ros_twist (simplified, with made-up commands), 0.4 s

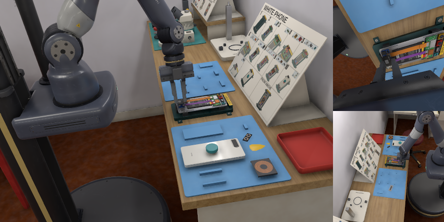R 392 4 53, 1 -26 -97, 100 1 1, 19. Base. Camera 316 -914 593, 2 85 -53, 99 -10 -12

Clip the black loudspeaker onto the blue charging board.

twist: {linear: {x: 0.000, y: 0.000, z: -0.008}, angular: {x: 0.00, y: 0.00, z: 0.01}}
gripper: {position: 0.015}
cmd_vel: {linear: {x: 0.000, y: 0.000}, angular: {z: 0.000}}
